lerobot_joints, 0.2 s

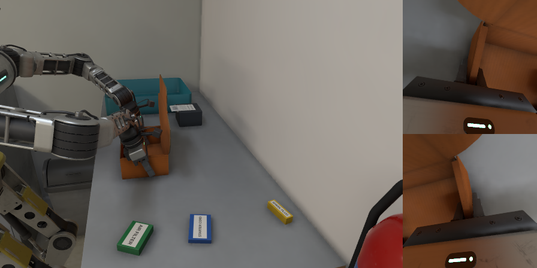R joints 81 19 -103 93 58 -70 84, 492 -37 20, 37 1 -93, -2 -100 -2, 13. L joints 75 47 -96 103 56 -64 64, 498 195 18, 38 -2 -92, -3 -100 1, 13. Torso joints 388. Base. Camera 439 -878 562, 24 87 -43, 97 -25 3
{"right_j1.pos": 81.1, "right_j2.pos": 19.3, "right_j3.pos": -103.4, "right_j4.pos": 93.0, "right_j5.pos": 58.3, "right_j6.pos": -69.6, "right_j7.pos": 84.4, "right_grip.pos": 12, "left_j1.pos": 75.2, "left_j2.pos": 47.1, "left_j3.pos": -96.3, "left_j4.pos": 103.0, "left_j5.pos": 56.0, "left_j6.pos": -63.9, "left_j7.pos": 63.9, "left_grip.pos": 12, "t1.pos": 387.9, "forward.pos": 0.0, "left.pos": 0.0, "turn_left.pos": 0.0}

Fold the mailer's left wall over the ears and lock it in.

{"right_j1.pos": 80.2, "right_j2.pos": 18.9, "right_j3.pos": -104.4, "right_j4.pos": 92.7, "right_j5.pos": 56.1, "right_j6.pos": -68.7, "right_j7.pos": 85.6, "right_grip.pos": 12, "left_j1.pos": 72.3, "left_j2.pos": 46.1, "left_j3.pos": -97.8, "left_j4.pos": 101.0, "left_j5.pos": 50.9, "left_j6.pos": -60.8, "left_j7.pos": 66.5, "left_grip.pos": 7, "t1.pos": 385.4, "forward.pos": -0.1, "left.pos": -0.1, "turn_left.pos": 0.0}
